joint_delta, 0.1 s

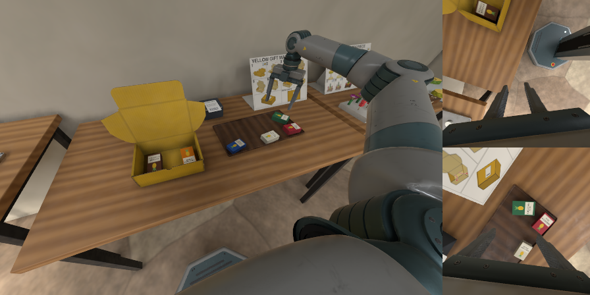R joints 99 62 -94 72 -86 95 -106, 637 -570 147, 0 1 -100, -89 -45 0, 112. L joints 129 71 -99 136 119 -100 1, 368 345 261, 0 0 -100, -91 -41 0, 45. Torso joints 607. Base. Head -23 47. Camera 127 -32 551, 62 -27 -74, -39 -92 0

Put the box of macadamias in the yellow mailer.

R486477477362497472328500 B500500500
